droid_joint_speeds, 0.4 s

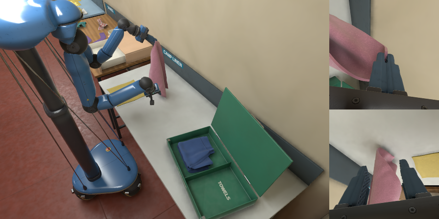R joints 20 -10 120 30 -90 -85, 445 -226 231, 44 38 -82, -88 39 -29, 50. L joints -22 18 122 -1 -84 -82, 604 5 465, 77 -30 -57, 57 -9 82, 3. Torso joints 843. Base. Camera -50 -1139 1111, 37 61 -70, 83 -56 -4

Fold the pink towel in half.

[0.02, 0.00, -0.01, 0.01, -0.01, -0.02, 0.46, -0.02, 0.01, -0.01, -0.02, 0.00, 0.01, 1.00, 0.000, 0.000, -0.011, -0.001]
